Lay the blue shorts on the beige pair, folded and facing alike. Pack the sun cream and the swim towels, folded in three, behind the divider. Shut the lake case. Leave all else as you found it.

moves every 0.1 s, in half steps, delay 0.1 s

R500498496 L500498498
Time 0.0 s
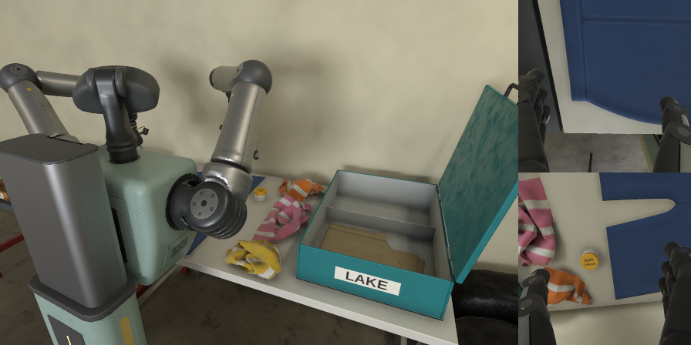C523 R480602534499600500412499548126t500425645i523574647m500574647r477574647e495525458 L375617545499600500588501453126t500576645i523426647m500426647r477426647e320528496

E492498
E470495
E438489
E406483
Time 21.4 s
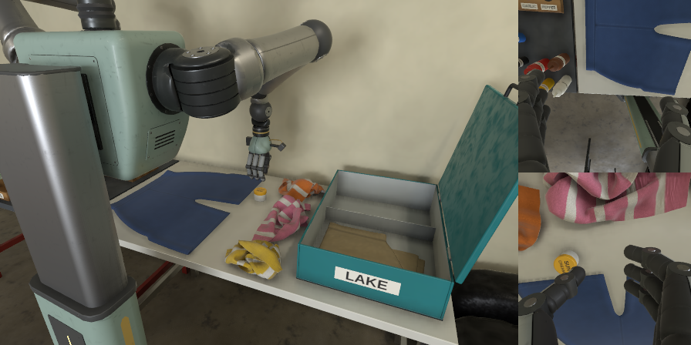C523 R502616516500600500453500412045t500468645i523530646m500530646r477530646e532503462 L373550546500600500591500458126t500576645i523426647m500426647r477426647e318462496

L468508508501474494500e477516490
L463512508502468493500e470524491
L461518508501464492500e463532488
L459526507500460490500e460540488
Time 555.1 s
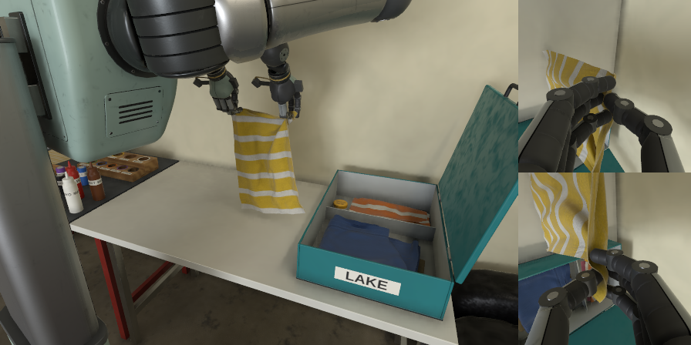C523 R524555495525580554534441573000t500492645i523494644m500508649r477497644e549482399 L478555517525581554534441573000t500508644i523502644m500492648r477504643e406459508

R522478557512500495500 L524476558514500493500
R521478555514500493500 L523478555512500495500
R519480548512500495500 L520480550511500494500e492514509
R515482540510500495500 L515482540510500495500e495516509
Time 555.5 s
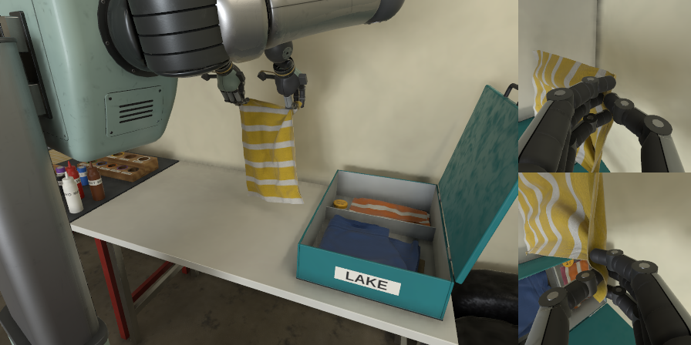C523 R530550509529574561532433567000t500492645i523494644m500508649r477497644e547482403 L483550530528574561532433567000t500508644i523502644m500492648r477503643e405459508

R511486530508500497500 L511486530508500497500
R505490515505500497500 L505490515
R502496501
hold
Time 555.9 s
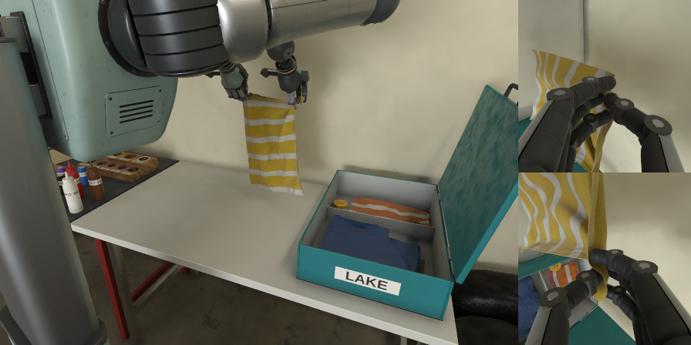C523 R532548515530571564530429564000t500492645i523494644m500508649r477497644e546483405 L486548536530571564530430564000t500508644i523502644m500492648r477503643e404460509

hold
hold
hold
hold
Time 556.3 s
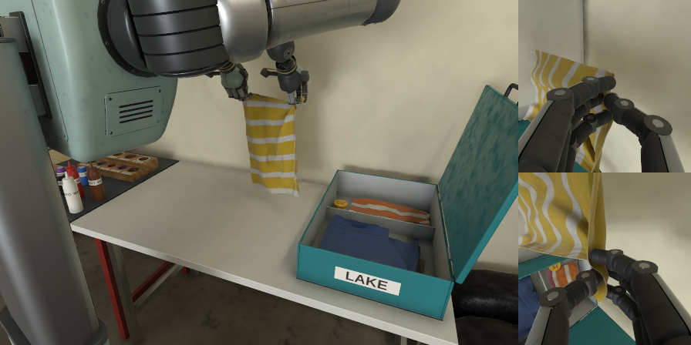C523 R532548514530571564530429564000t500492645i523494644m500508649r477497644e546483405 L486548536530571564530429564000t500508644i523502644m500492648r477503643e404460509

R498498496 L500498497
hold
R498498496 L498498496
hold
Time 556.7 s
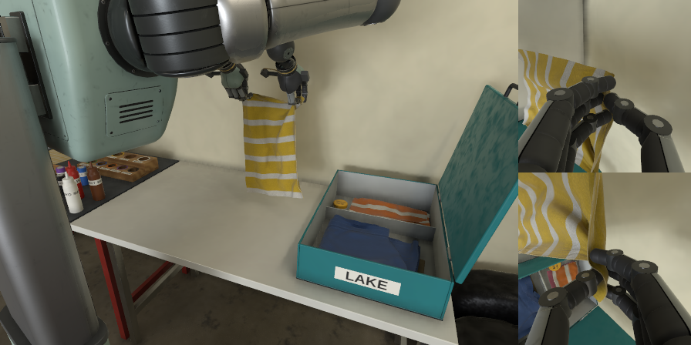C523 R532548514530571564530429564000t500492645i523494644m500508649r477497644e546483405 L486548536530571564530429564000t500508644i523502644m500492648r477503643e404460509

hold
hold
hold
hold
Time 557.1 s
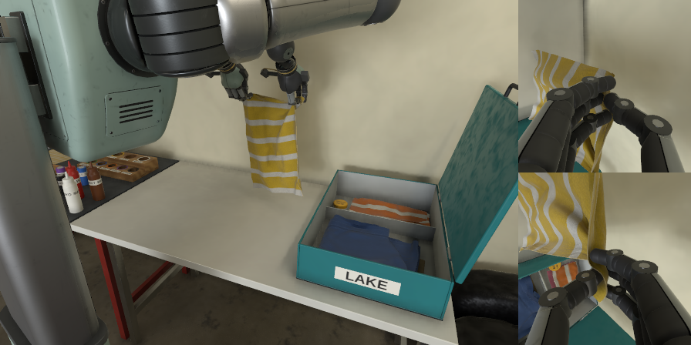C523 R532548514530571564530429564000t500492645i523494644m500508649r477497644e546483405 L486548536530571564530429564000t500508644i523502644m500492648r477503643e404460509

hold
hold
hold
hold
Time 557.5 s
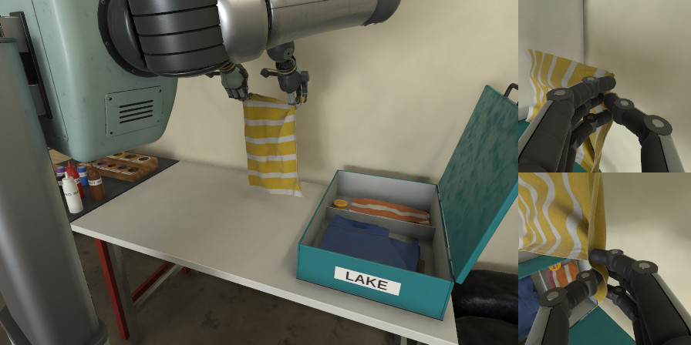C523 R532548514530571564530429564000t500492645i523494644m500508649r477497644e546483405 L486548536530571564530429564000t500508644i523502644m500492648r477503643e404460509

hold
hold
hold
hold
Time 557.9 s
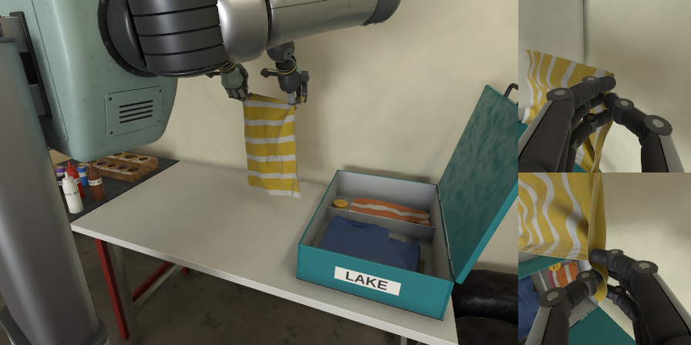C523 R532548514530571564530429564000t500492645i523494644m500508649r477497644e546483405 L486548536530571564530429564000t500508644i523502644m500492648r477503643e404460509

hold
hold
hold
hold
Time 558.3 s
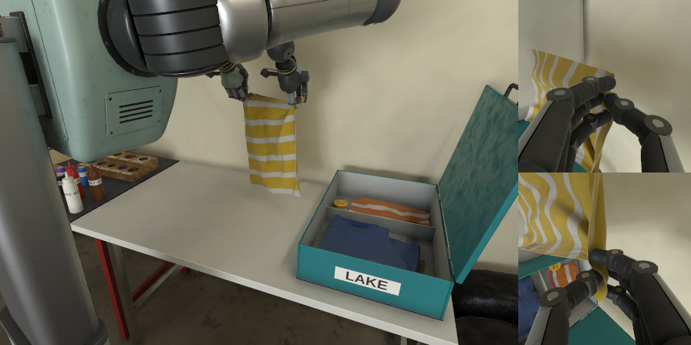C523 R532548514530571564530429564000t500492645i523494644m500508649r477497644e546483405 L486548536530571564530429564000t500508644i523502644m500492648r477503643e404460509

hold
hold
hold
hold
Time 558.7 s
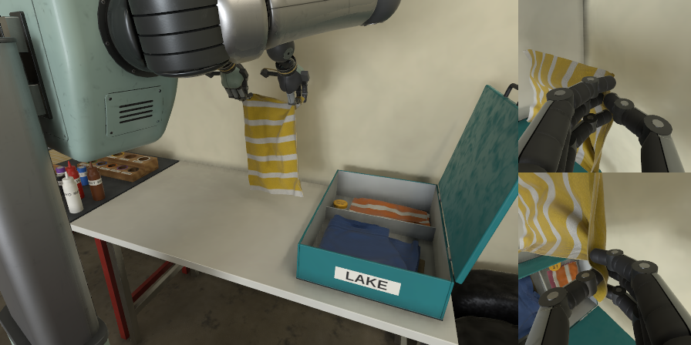C523 R532548514530571564530429564000t500492645i523494644m500508649r477497644e546483405 L486548536530571564530429564000t500508644i523502644m500492648r477503643e404460509

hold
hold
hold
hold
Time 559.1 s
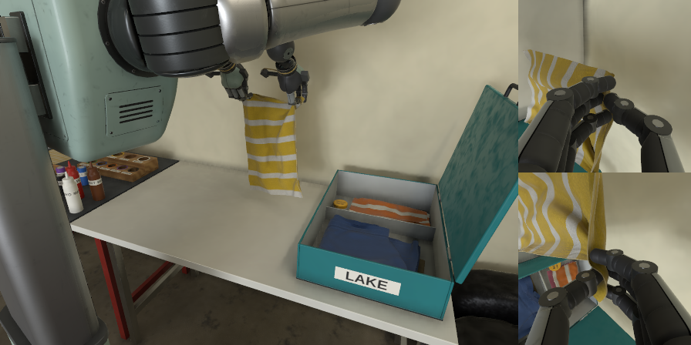C523 R532548514530571564530429564000t500492645i523494644m500508649r477497644e546483405 L486548536530571564530429564000t500508644i523502644m500492648r477503643e404460509

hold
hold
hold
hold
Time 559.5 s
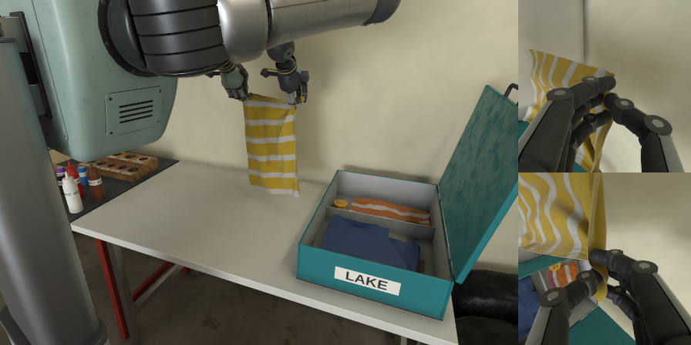C523 R532548514530571564530429564000t500492645i523494644m500508649r477497644e546483405 L486548536530571564530429564000t500508644i523502644m500492648r477503643e404460509

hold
R495512506499500502500 L498502506
R492528515 L495508514
R489542525497500500500 L496512523
R489548530496500502500 L495516527
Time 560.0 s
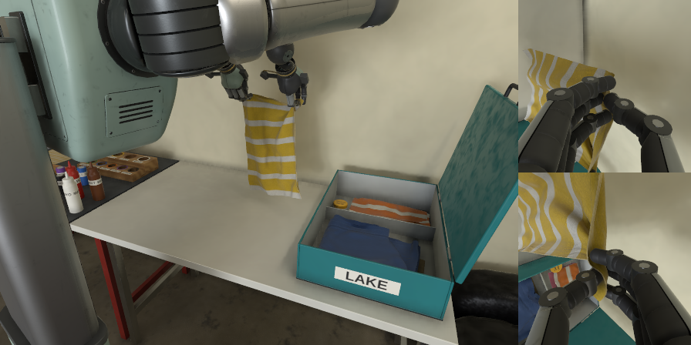C523 R531551516530571563531430564000t500492645i523494644m500508649r477497644e545485406 L485549537530571564530429564000t500508644i523502644m500492648r477503643e403461510

R488552532496500502500 L493518529
R488552529496500502500e474528536 L492518527
R489554522497500503500e476524530 L494522522
R489556512496500502500 L494532510497500500500
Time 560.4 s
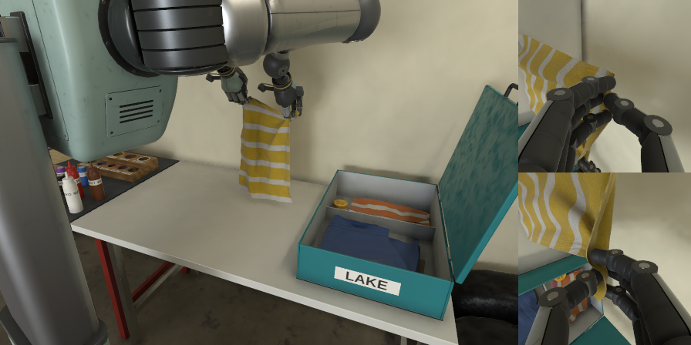C523 R529563523529574561531433567000t500492645i523494644m500508649r477497644e540491414 L485553544530571564530430564000t500508644i523502644m500492648r477503643e401464512

R490558496495498503500 L493544496496500502500r500501500
R490556484495500503500 L490548484495500503500
R488544468492500503500 L485544466492500503500e510516504
R482534457490500505500 L478536452490500505500
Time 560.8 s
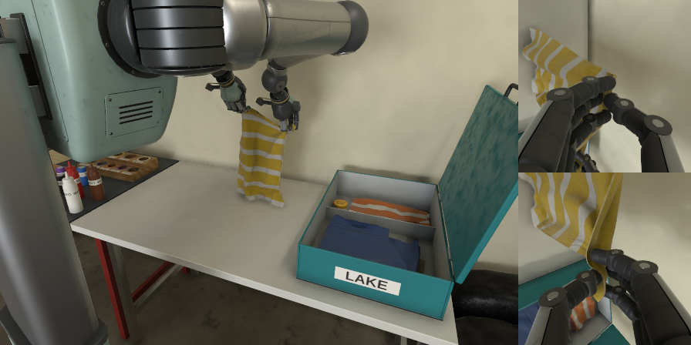C523 R527575524527577558533436569000t500492645i523494644m500508649r477497644e538497417 L483562545529573562531432566000t500508644i523502644m500492649r477503644e401470513

R478528452490500505500 L477532448490500505500
R480530453490500505500 L477534448489500504500
R482534457490500505500e500510497 L478536452488500505500
R482538460489500504500 L480542456489500506500
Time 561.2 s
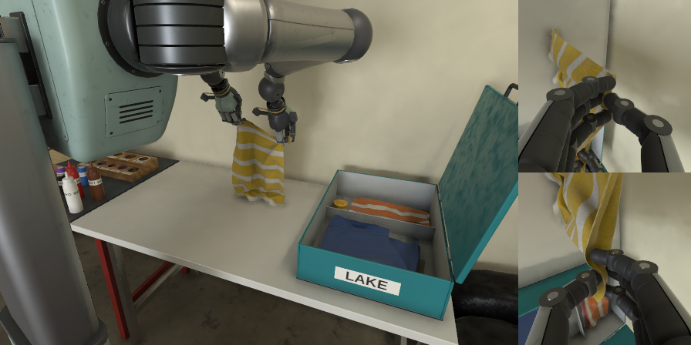C523 R523583515524582552535442574000t500492645i523494644m500508649r477497644e540500415 L478571534527579556533438571000t500508644i523502644m500492649r477503644e402472514

R482538463488500505500 L480546456489500506500
R482540460489500506500 L480544456489500506500
R482538460490500505500 L480542456488500505500
R482538460489500504500 L480542456489500504500
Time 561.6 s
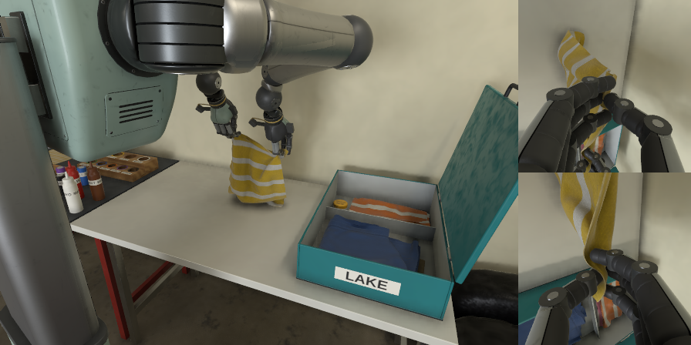C523 R519592506521587545537450578000t500492645i523494644m500508649r477497644e540503414 L474581525523584549536446576000t500508644i523502644m500492649r477503644e404477515

R483538461489500504500 L479544457490500505500e513522501
R483538461490500505500 L479544457489500506500e517522499
R485538463490500505500 L480544456489500506500e513526501
R483540461489500506500 L480544456488500505500e506528502
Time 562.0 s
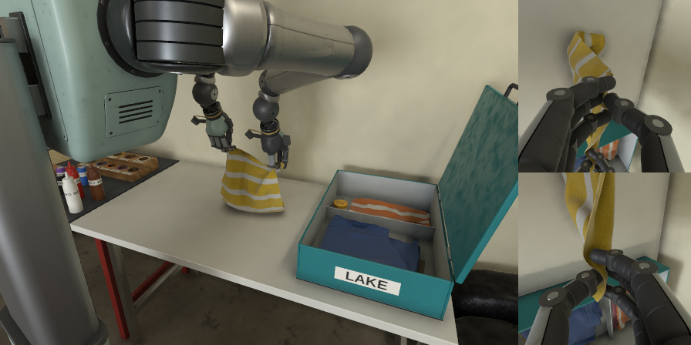C523 R515601498518591538538458582000t500492645i523494644m500508649r477497644e540508413 L470591516519589542538454580000t500508644i523502644m500492649r477504644e406481515

R480540462489500506500 L480544456489500504500
R482536463490500505500e497514500 L480542459490500505500
R480538462490500505500 L479546457489500506500
R482540463490498505500 L482546457488500505500e502544504
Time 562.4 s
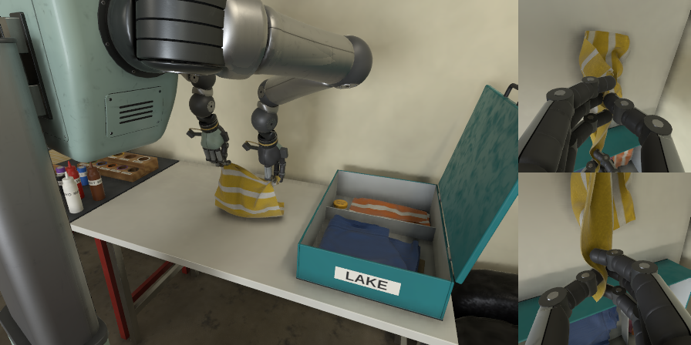C523 R512610490514594531540466585000t500493645i523494644m500508649r477497644e540512413 L465601506516593534539462584000t500508644i523502644m500492649r477504644e408488515

R483540464489498504500 L482544457489500504500e489556506
R483536464490498502500 L480544459490500505500
R483536464492498503500 L479546460490500505500
R485536466492498503500 L480546459490500505500
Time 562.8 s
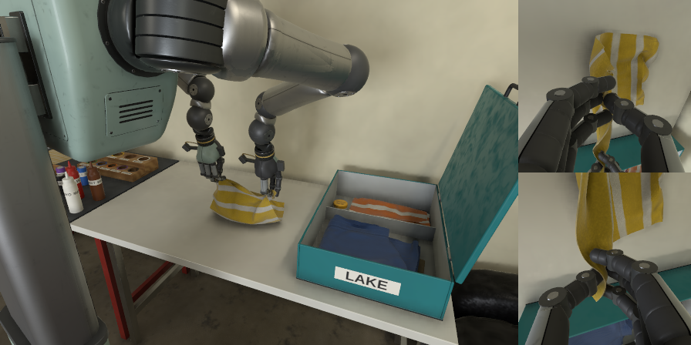C523 R508619482512596524540474588000t500493645i523494644m500508649r477497644e539516412 L461612497512596526541471587000t500508644i523502644m500492649r477504644e407498516

R483540464490498505500 L480548456489500504500
R485538466490498505500 L482546457489500504500
R485538466492498503500 L479546460490500505500
R484536467492498503500 L480546459490500505500
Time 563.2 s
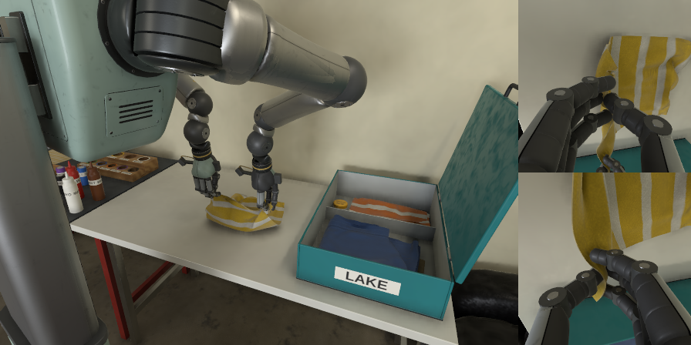C523 R504628475508598517539481590000t500493645i523494644m500508649r477497644e538521411 L457622488509598519541479589000t500508644i523502644m500492649r477504644e408506515

R483538464492498503500e490518502 L480546459490500505500
R483538464492498503500 L480546459489500504500t500490495e497542492
R482536466492498503500 L482544460489500504500e487552491
R482536466492498503500 L482544460490500505500e491550489
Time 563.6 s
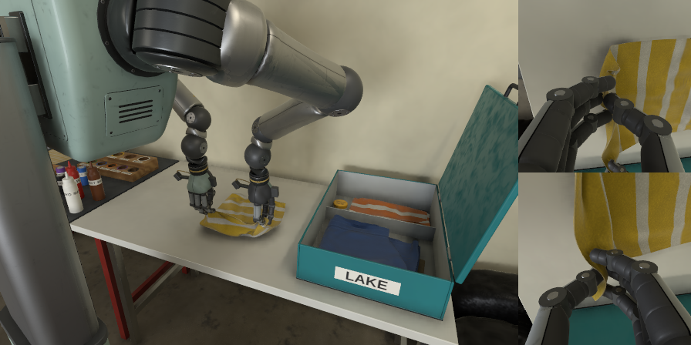C523 R501637467505599511538488592000t500493645i523494644m500508649r477497644e536526411 L453633479505599511542488590000t500508644i523502644m500492649r477504644e409515513

R484534467492496503500 L479544457490502505500
R483534464492496503500 L480544456489500504500
R485530466493498505500 L482540457489500504500
R486528467493498505500 L483536461490500505500
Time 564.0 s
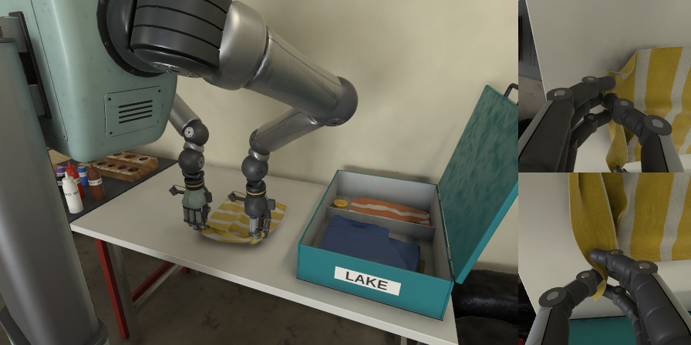C523 R497645460503600505536495593000t500493645i523494644m500508649r477497644e534530410 L448643471502600503542496590000t500508644i523502644m500492649r477504644e407525510

R491524474495496503500 L487530470492500503500
R492518479496498502500 L489524477
R494508489 L492512488497500500500
hold
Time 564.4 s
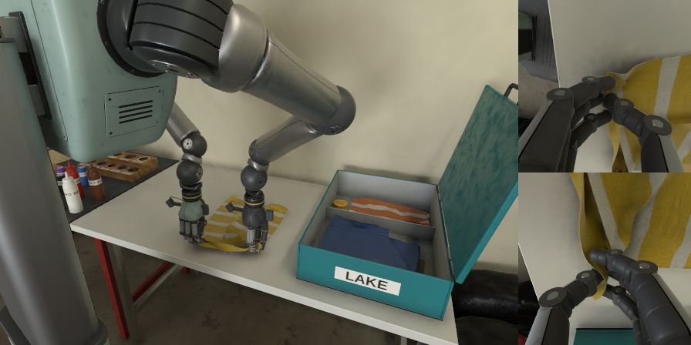C523 R495651454500600500535500594000t500493645i523494644m500508649r477497644e533534409 L445650464499600497542503591000t500508644i523502644m500492649r477504644e407531508

hold
L500498497
hold
R500498497
R497500492 L494500498
R492500485497500500500 L490500496
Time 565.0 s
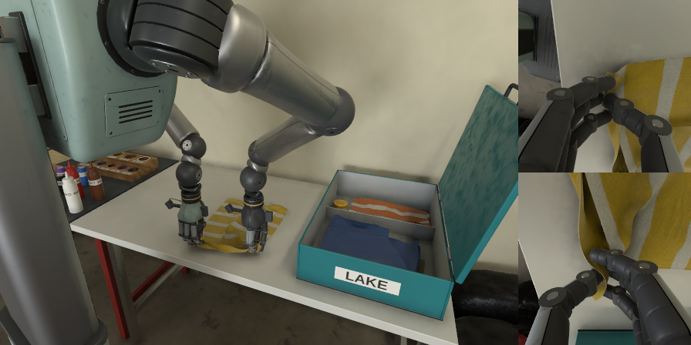C523 R495651454500600500535500594000t500493645i523494644m500508649r477497644e533534409 L445651463499600497542503590000t500508644i523502644m500492649r477504644e407531508

R486502480 L486502495499500502500
R484500478499502502500 L483502495
R487502475499502502500e501500498 L483502495
R489502477497500500500 L486502495499500502500e483508501
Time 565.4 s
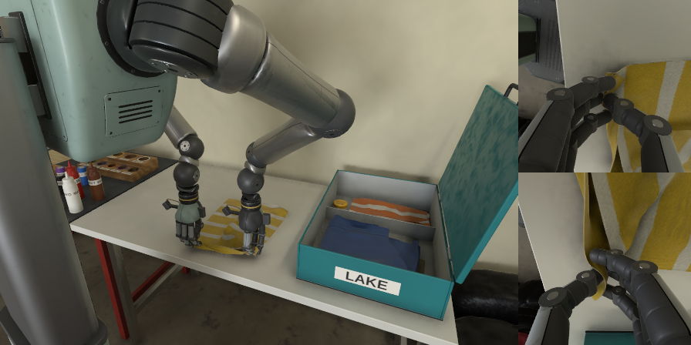C523 R492651450499600499535501594000t500493645i523494644m500508649r477497644e533535408 L443651463498600496542504590000t500508644i523502644m500492649r477504644e406531508

R489500482497500500500 L488500495e479512500
R489500485 L489500498e482512500
R495500490 L493500499
hold
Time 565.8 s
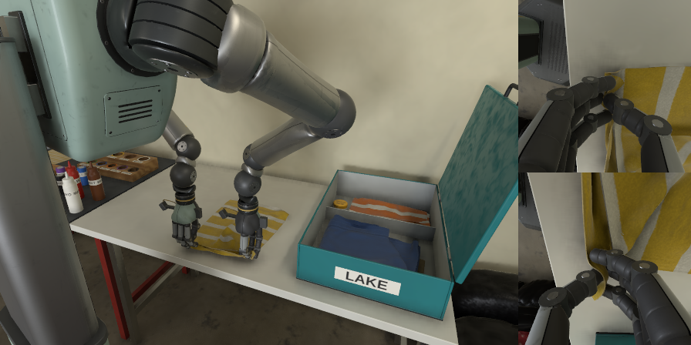C523 R490652446499600497536503593000t500493645i523494644m500508649r477497644e533535407 L440652462498600495542505590000t500508644i523502644m500492649r477504644e402534508

hold
hold
R498496496t500509495i500502501m500488495r500502501 L497498497t500492496i500498500m500511495r500498500
R498494493499502502500t500498498i500514502m500499496r500512502 L495496496t500502499i500488502m500500497r500488502
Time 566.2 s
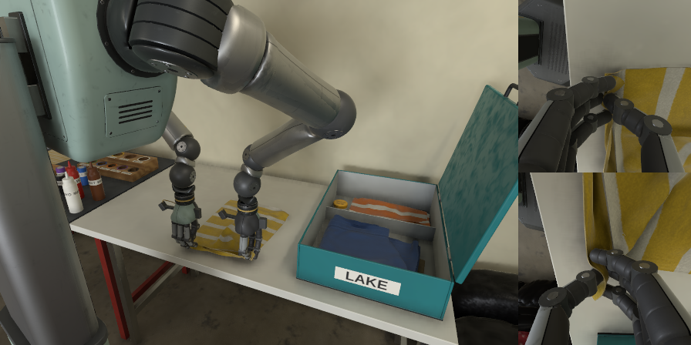C523 R490652446499600497536503593000t500493645i523494644m500508649r477497644e534536407 L440652462498600495543505590000t500508644i523502644m500492649r477504644e401534508

Rt500486500i500520502m500510497r500521502 L495494496t500514501i500483502m500488498r500479503
R498496493t500482501i500523502m500514498r500524502 L498494496t500518501i500478502m500485498r500476502
R497494495t500483501m500516499r500518501 L498494496t500516501m500485499r500481501
R497494495t500490501i500513501m500509500 Li500488501m500492500
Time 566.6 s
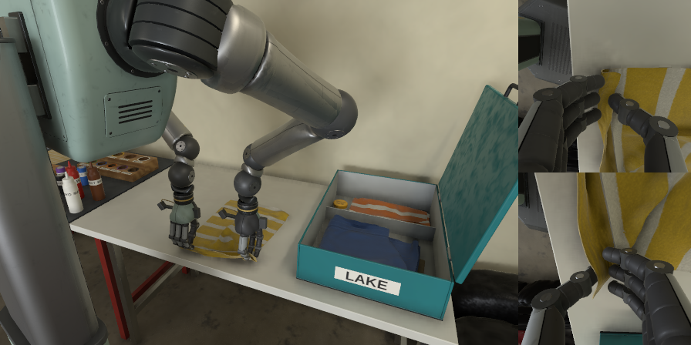C523 R490651445498600496537504593014t500484644i523511646m500515647r477514646e534535407 L439651462498600495542505590015t500517644i523488646m500484646r477486646e401534509

R497494495t500496500 L498496496t500504500r500495500
R497496495498502499500 L498494496
R497496495 L498494496i500499500
R495496493499500502500 L498496496
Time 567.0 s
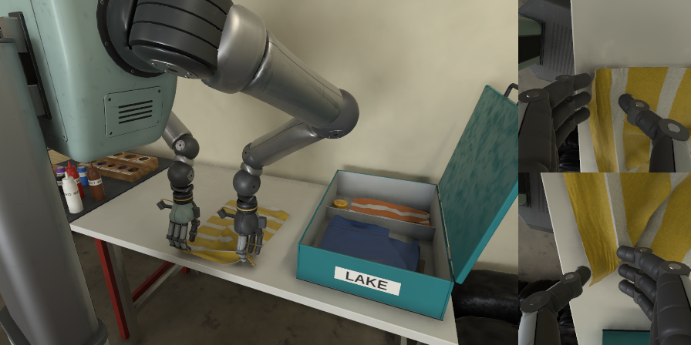C523 R489650444499600496537504593031t500475645i523523647m500524646r477524646e534535407 L439650461498600495543505590031t500525645i523476646m500476646r477476646e401533509

R498494493 L498496496
R498494493 L498494496
R500496494500502500500
L498498499
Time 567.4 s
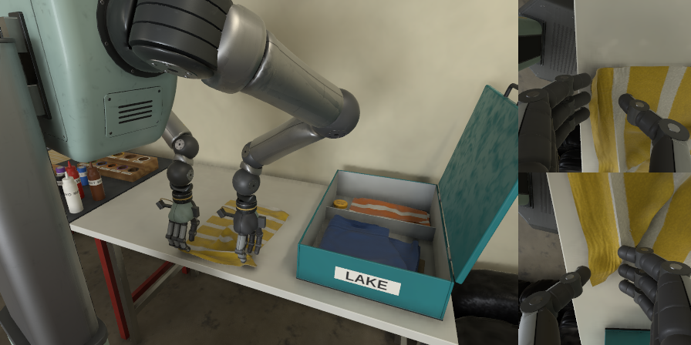C523 R489649443498600495537505593031t500475645i523524647m500524646r477524646e535535406 L439649460498600495543505590031t500525645i523476646m500476646r477476646e401533509

hold
hold
R497486500 L498486499
R497470500501500498500 L500470500501500498500
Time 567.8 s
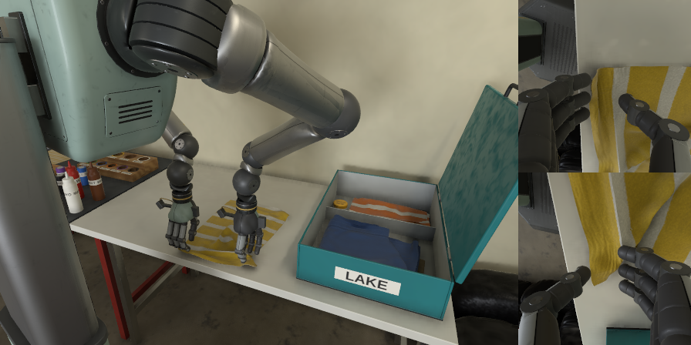C523 R489649443498600495538505592031t500475645i523524647m500524646r477524646e535535406 L438649460498600495542505590031t500525645i523476646m500476646r477476646e401533509

R497456500 L502458501
R496450505501502498500 L502454504503500500500
R498456517503504500500 L510460516503500500500
R502468531503502500500 L516470533
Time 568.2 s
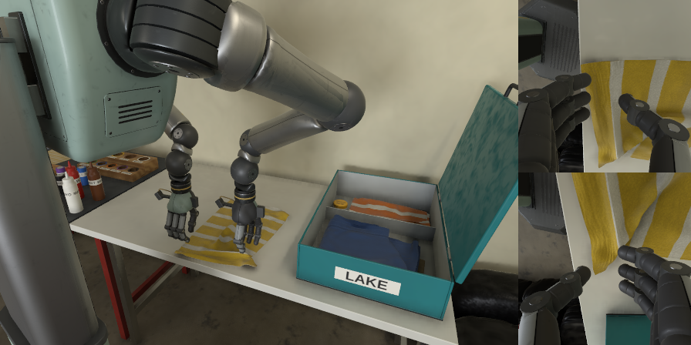C523 R488640444499600497539504592031t500475645i523524647m500524646r477524646e537531406 L439640462499600497543503590031t500525645i523476646m500476646r477476646e400529511

R507484541501500498500 L521484543501498498500
R507494546501502498500e483488528 L526492549503498500500
R506498548 L527496551
R507498549503502500500 L526496549501500498500
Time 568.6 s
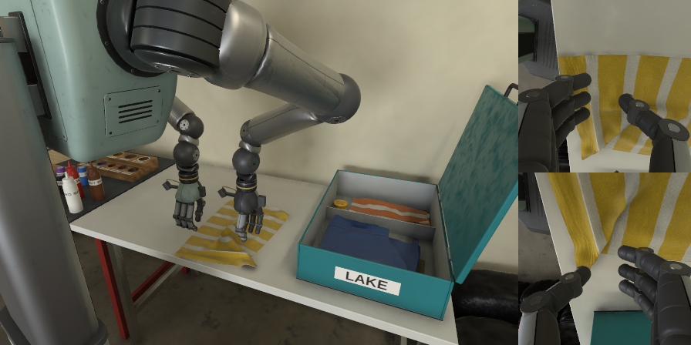C523 R490637454499600498540502592031t500475645i523524647m500524646r477524646e536528410 L444637472499600498542502591031t500525645i523476646m500476646r477476646e399524513

R507498541 L523498544503500497500e505486504
R507498538503500497500 L521498540
R505498531 L518496531503498500500
R503498524 L514496523
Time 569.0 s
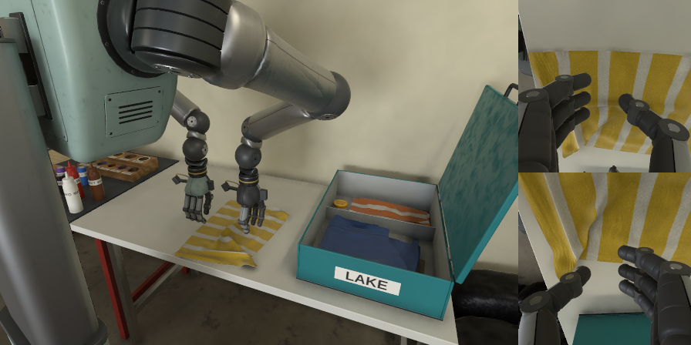C523 R491637463500600499541501591031t500475645i523524647m500524646r477524646e532528415 L449637482500600499541501591031t500525645i523476646m500476646r477476646e400521514

R502498510 L508498512
hold
hold
hold
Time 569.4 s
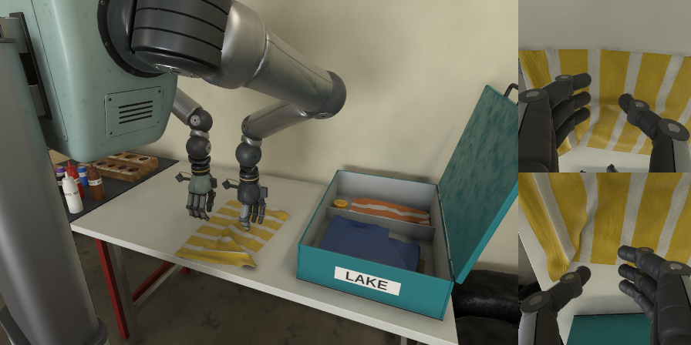C523 R492637466500600499541500591031t500475645i523524647m500524646r477524646e530528416 L451637484500600500541500591031t500525645i523476646m500476646r477476646e400520514

R495504488507500498500 L498500496
R488510474512500495500 L498502496
R485514463517500493500 L498504493
R482516457521500492500e515514473 L498504493500498500500
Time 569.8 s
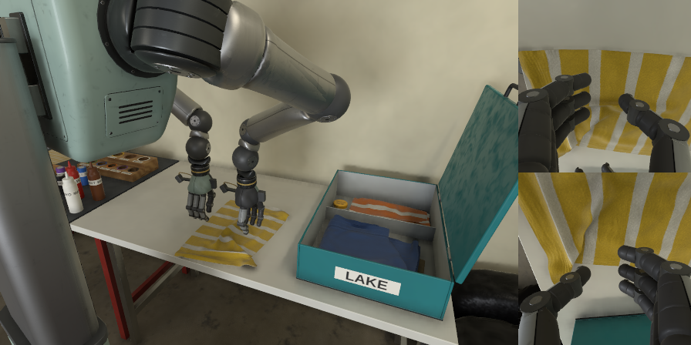C523 R490638463503600505540494591031t500475645i523524647m500524646r477524646e532529414 L451637484500600500541500591031t500525645i523476646m500476646r477476646e400521514

R480518453521500492500 L495506493
R479520455521500492500 L495506493
R482526460518500492500 L495506493500498500500
R484534467514500493500e498536472 L497508495
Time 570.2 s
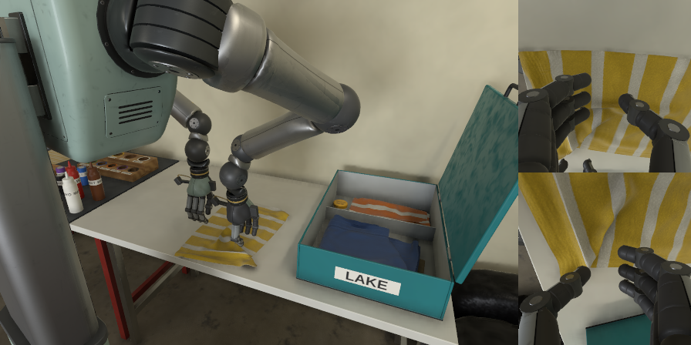C523 R486643453509597520540478589032t500475645i523524647m500524646r477524646e535533407 L450639483500600500540500592031t500525645i523476646m500476646r477476646e400522514

R490538481508500497500e495540469 L497508495500498500500
R496538489 L497506495
R500534494 L497506497500498500500
R498526496 L497504497
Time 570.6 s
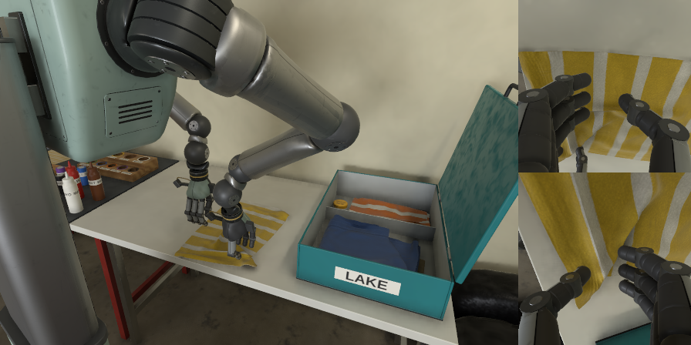C523 R485651450512596525539472588032t500475645i523524647m500524646r477524646e534541402 L449641482500600500538500592031t500525645i523476646m500476646r477476646e400523513

R497512497
hold
Rt500498501
Rt500497501
hold
Rt500496501
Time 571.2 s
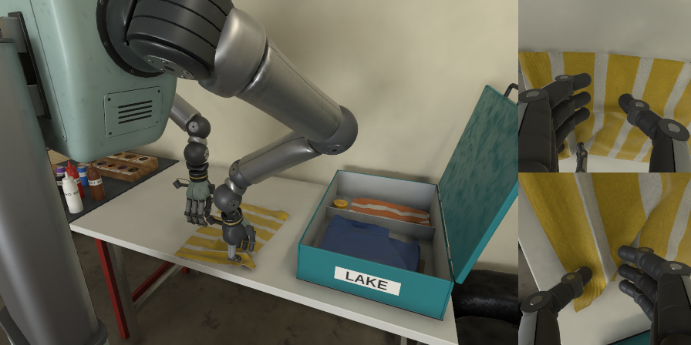C523 R484654450511596525539473588030t500477644i523524647m500524646r477524646e533542401 L449641482500600500538500593031t500525645i523476646m500476646r477476646e400524513

R498502496
R495502490t500495501
R492502482t500495502
R490502478
R490502475t500494502
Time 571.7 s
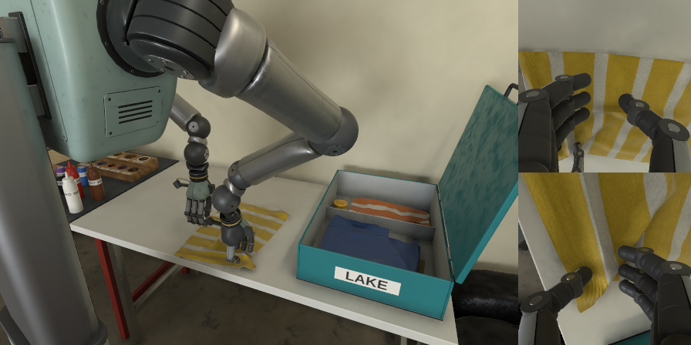C523 R483654448511596525539472588030t500476644i523524647m500524646r477524646e533543401 L449641482500600500538500593031t500525645i523476646m500476646r477476646e400524513

R491502474
R490504475t500493502e498504499
R490504475e497502500
R492502479t500492502e498506493
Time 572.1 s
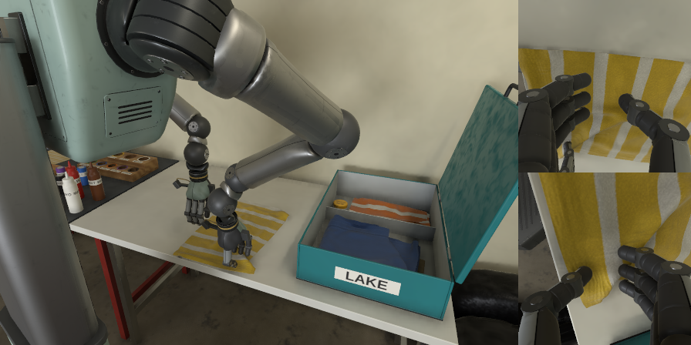C523 R481654443511596525539472588030t500476644i523524647m500524646r477524646e534543399 L449641482500600500538500593031t500525645i523476646m500476646r477476646e400524513

R493504483e499512486
R493504486t500492502e498512487
hold
Rt500491502
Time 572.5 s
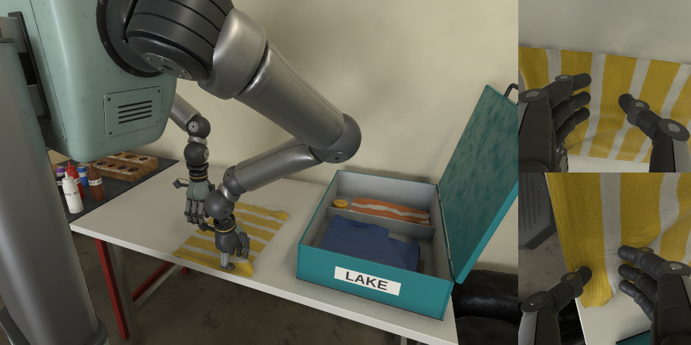C523 R480654441511596525539473588030t500476645i523524647m500524646r477524646e534545397 L449641482500600500538500593031t500525645i523476646m500476646r477476646e400524513

hold
Rt500491502
R501494496t500491502
R501480496
R505466507497502500500t500494501
